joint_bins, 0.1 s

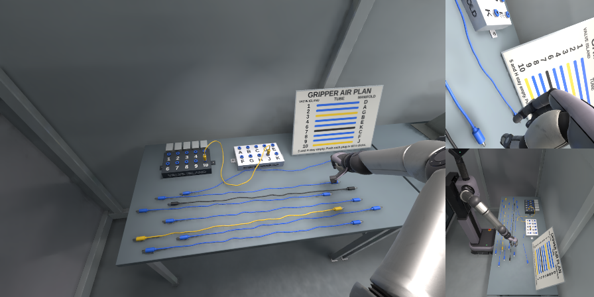R joints 131 45 -13 82 15 2 -72, 517 -509 103, 0 -36 -93, 100 0 0, 11, tips 13 23 104, 12 56 105, 5 37 62, -8 34 55. Torso joints 823. Base. Camera 131 -12 678, 69 -7 -72, -11 -99 0

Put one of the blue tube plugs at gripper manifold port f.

120 133 135 123 125 130 127 33 128 128 128 128 128 128 128 128 128 128 128 128 128 128 128 128
